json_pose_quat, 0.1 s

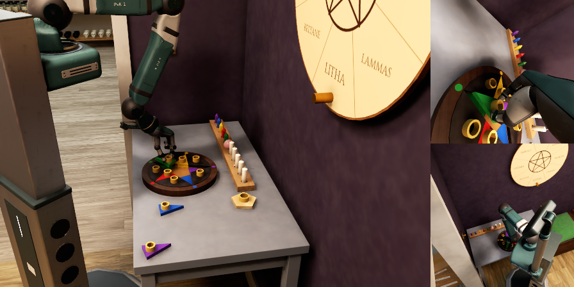R 347 -124 65, -6 -30 -95, 100 1 -6, 13, tips 15 27 124, 16 64 126, 7 45 64. Base. Camera -519 -1061 782, 68 57 -46, 64 -77 1
{"arm": {"position": [0.347, -0.124, 0.065], "rotation": [0.085, 0.693, 0.705, -0.127], "gripper": 0.013, "thumb": [0.015, 0.027, 0.124], "index": [0.016, 0.064, 0.126], "middle": [0.007, 0.045, 0.064]}, "base": [0.000, 0.000, 0.000]}

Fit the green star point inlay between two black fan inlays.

{"arm": {"position": [0.346, -0.124, 0.062], "rotation": [0.086, 0.692, 0.705, -0.128], "gripper": 0.000, "thumb": [0.016, 0.036, 0.122], "index": [0.017, 0.057, 0.123], "middle": [0.007, 0.045, 0.063]}}
